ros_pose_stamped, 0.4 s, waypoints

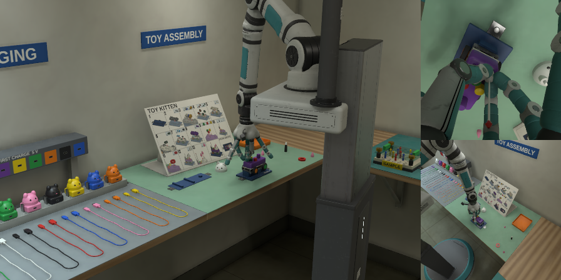R 377 -238 81, 0 0 -100, 79 -61 -1, 5, tips 0 -10 145, 101 -33 139, 5 8 146, -7 10 146, -99 -32 140. Base. Camera -467 1634 811, 45 -84 -30, -88 -48 0
pose: {position: {x: 0.3768, y: -0.2384, z: 0.0812}, orientation: {x: -0.898, y: -0.441, z: 0.001, w: 0.003}}
gripper: {position: 0.0051}
thumb: {thumb_x: 0.0000, thumb_y: -0.0096, thumb_z: 0.1451}
index: {index_x: 0.1006, index_y: -0.0327, index_z: 0.1391}
middle: {middle_x: 0.0053, middle_y: 0.0079, middle_z: 0.1458}
ring: {ring_x: -0.0070, ring_y: 0.0105, ring_z: 0.1460}
little: {little_x: -0.0993, little_y: -0.0323, little_z: 0.1404}
base: {forward: 0.0000, left: 0.0000, turn_left: 0.000}

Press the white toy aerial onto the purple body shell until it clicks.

pose: {position: {x: 0.3768, y: -0.2384, z: 0.0732}, orientation: {x: -0.898, y: -0.441, z: 0.001, w: 0.003}}
gripper: {position: 0.0271}
thumb: {thumb_x: 0.0000, thumb_y: 0.0225, thumb_z: 0.1158}
index: {index_x: 0.0941, index_y: -0.0308, index_z: 0.1428}
middle: {middle_x: -0.0128, middle_y: -0.0178, middle_z: 0.1201}
ring: {ring_x: 0.0118, ring_y: -0.0166, ring_z: 0.1203}
little: {little_x: -0.1003, little_y: -0.0323, little_z: 0.1393}
base: {forward: 0.0003, left: 0.0004, turn_left: 0.000}
